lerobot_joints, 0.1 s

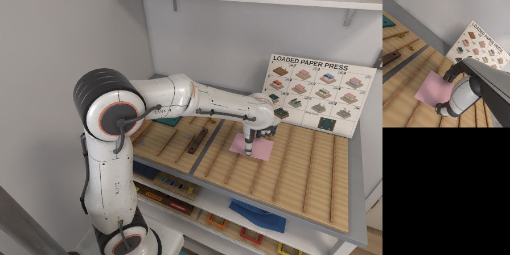R joints 32 6 116 30 36 -70, 577 -218 85, 2 0 -100, 100 -1 2, 83, tips 20 14 177, 34 116 178, 9 120 178, -15 61 79, -31 60 72. Torso joints 444. Base. Camera -103 -316 742, 66 36 -66, 44 -90 -5
{"j1.pos": 32.2, "j2.pos": 5.6, "j3.pos": 115.5, "j4.pos": 29.9, "j5.pos": 35.8, "j6.pos": -70.1, "grip.pos": 61, "thumb_x.pos": 20.2, "thumb_y.pos": 14.4, "thumb_z.pos": 176.8, "index_x.pos": 34.0, "index_y.pos": 116.3, "index_z.pos": 178.3, "middle_x.pos": 9.2, "middle_y.pos": 120.4, "middle_z.pos": 178.0, "ring_x.pos": -14.7, "ring_y.pos": 60.8, "ring_z.pos": 79.4, "little_x.pos": -31.1, "little_y.pos": 59.5, "little_z.pos": 72.3, "t1.pos": 443.6, "forward.pos": 0.0, "left.pos": 0.0, "turn_left.pos": 0.0}

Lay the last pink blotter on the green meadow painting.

{"j1.pos": 26.6, "j2.pos": 0.8, "j3.pos": 120.3, "j4.pos": 26.8, "j5.pos": 33.2, "j6.pos": -61.6, "grip.pos": 50, "thumb_x.pos": 23.0, "thumb_y.pos": 38.2, "thumb_z.pos": 174.6, "index_x.pos": 32.8, "index_y.pos": 105.2, "index_z.pos": 177.8, "middle_x.pos": 9.0, "middle_y.pos": 109.9, "middle_z.pos": 176.9, "ring_x.pos": -15.0, "ring_y.pos": 61.3, "ring_z.pos": 78.7, "little_x.pos": -30.4, "little_y.pos": 59.4, "little_z.pos": 72.5, "t1.pos": 443.6, "forward.pos": 0.0, "left.pos": 0.0, "turn_left.pos": 0.0}
